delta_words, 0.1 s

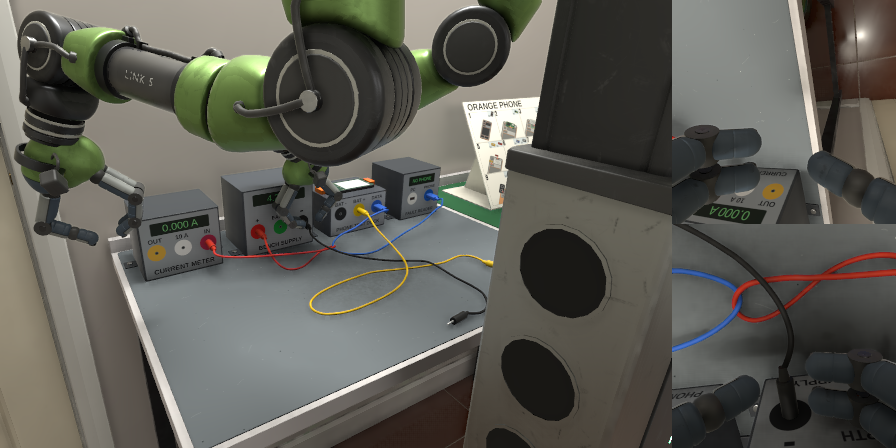R -48 334 813, 5 100 3, -88 5 -48, 26, tips 0 -23 129, 12 21 131, -12 21 131. L -300 250 550, 27 95 17, -92 31 -25, 26, tips 0 22 129, 12 -21 130, -12 -21 131. Base. Camera 392, 1 38 93, 100 -1 0

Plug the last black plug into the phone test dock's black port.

R right 29 up 9 near 30 ccw 10 tipleft 1t500500500i500500500m500500500 L right 0 tipaway 0 open 1t500500500i500500500m500500500 B500500500
